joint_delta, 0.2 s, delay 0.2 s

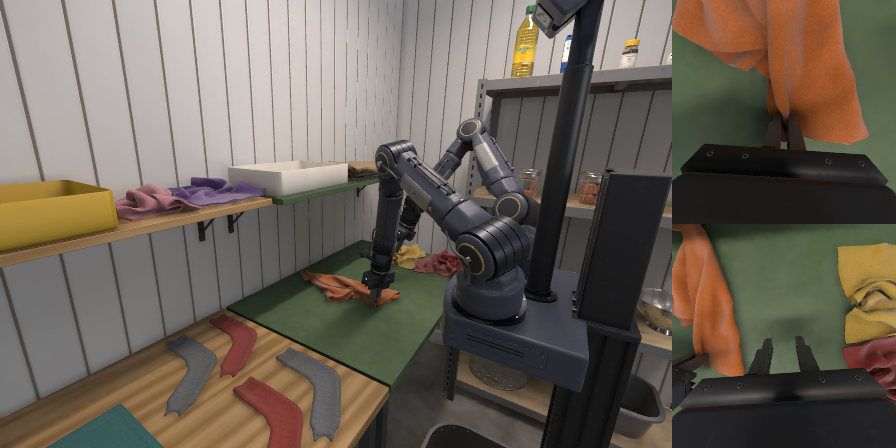R joints 20 37 16 117 -85 24 66, 477 -240 132, 34 1 -94, 0 -100 -1, 33. L joints -30 70 -7 99 -50 16 53, 447 -23 17, 17 -7 -98, -38 -93 0, 7. Torso joints 591. Base. Camera -39 904 585, 56 -79 -27, -82 -58 1

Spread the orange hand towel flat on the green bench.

L499490498510502499502499 B500500500
